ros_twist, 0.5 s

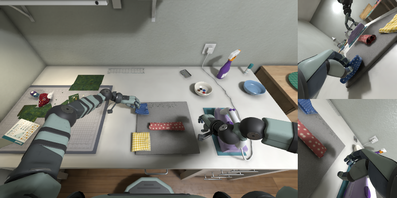R 411 -271 230, 8 0 -100, 100 0 8, 33, tips 12 16 104, 18 63 105, 3 62 105, -11 62 102. L 566 76 168, 0 -45 -89, -1 89 -45, 0, tips 14 -36 102, 18 -48 105, 3 -47 104, -11 -45 102. Base. Head 0 52. Camera 130 -1 816, 61 0 -79, 0 -100 0

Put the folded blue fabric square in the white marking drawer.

right_twist: {linear: {x: 0.000, y: 0.000, z: 0.000}, angular: {x: 0.00, y: 0.00, z: 0.00}}
right_gripper: {position: 0.034}
right_thumb: {thumb_x: 0.000, thumb_y: 0.000, thumb_z: 0.000}
right_index: {index_x: 0.000, index_y: 0.000, index_z: 0.000}
right_middle: {middle_x: 0.000, middle_y: 0.000, middle_z: 0.000}
right_ring: {ring_x: 0.000, ring_y: 0.000, ring_z: 0.000}
left_twist: {linear: {x: -0.035, y: -0.045, z: 0.118}, angular: {x: 0.37, y: 0.00, z: -0.01}}
left_gripper: {position: 0.000}
left_thumb: {thumb_x: 0.000, thumb_y: 0.000, thumb_z: 0.000}
left_index: {index_x: -0.001, index_y: 0.004, index_z: 0.000}
left_middle: {middle_x: 0.000, middle_y: 0.000, middle_z: 0.000}
left_ring: {ring_x: 0.000, ring_y: 0.003, ring_z: 0.000}
cmd_vel: {linear: {x: 0.000, y: 0.000}, angular: {z: 0.000}}
head: {pan: 0.00, tilt: 0.00}
